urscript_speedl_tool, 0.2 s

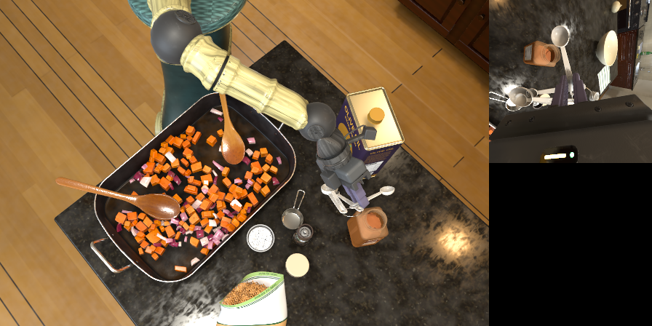R 259 978 279, 51 69 -51, 43 -72 -55, 11. Camera 1239, 1 94 35, 100 -1 0

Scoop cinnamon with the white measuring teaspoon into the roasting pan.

speedl(in_tool([0.014, 0.021, 0.005, -0.13, 0.07, -0.72]), a=5)
rq_move(255)
